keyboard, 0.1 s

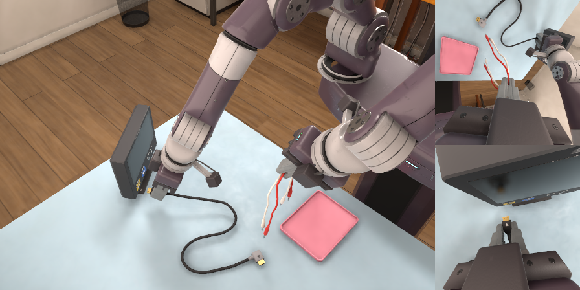R -135 703 497, -39 92 6, 18 2 98, 19. L 120 524 416, -34 82 46, -76 -52 38, 3. Base. Camera 762, 0 74 67, 100 1 0

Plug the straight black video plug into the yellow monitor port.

R> a2 f1 w1 x19 L> x3
